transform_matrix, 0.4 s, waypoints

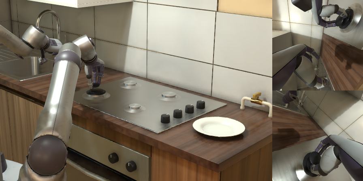R 643 228 54, 10 5 -99, 91 40 11, 45, tips 17 19 137, 25 81 138, 6 80 138, -11 28 71. L 553 411 152, 25 69 -67, -96 24 -11, 42, tips 16 -7 137, 26 -94 138, 5 -36 98, -11 -31 88. Camera -714 -1162 654, 73 61 -31, 65 -76 0
right matrix: -0.398 0.912 0.096 0.643 0.917 0.395 0.045 0.228 0.003 0.106 -0.994 0.054; gripper: 0.045; thumb: 0.017 0.019 0.137; index: 0.025 0.081 0.138; middle: 0.006 0.080 0.138; ring: -0.011 0.028 0.071
left matrix: -0.087 -0.964 0.252 0.553 -0.677 0.242 0.695 0.411 -0.731 -0.110 -0.674 0.152; gripper: 0.042; thumb: 0.016 -0.007 0.137; index: 0.026 -0.094 0.138; middle: 0.005 -0.036 0.098; ring: -0.011 -0.031 0.088

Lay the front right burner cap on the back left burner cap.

right matrix: -0.398 0.912 0.097 0.645 0.917 0.395 0.046 0.225 0.004 0.107 -0.994 0.049; gripper: 0.030; thumb: 0.018 0.031 0.135; index: 0.024 0.074 0.137; middle: 0.005 0.074 0.136; ring: -0.011 0.028 0.070
left gripper: 0.041; thumb: 0.016 -0.006 0.137; index: 0.027 -0.094 0.138
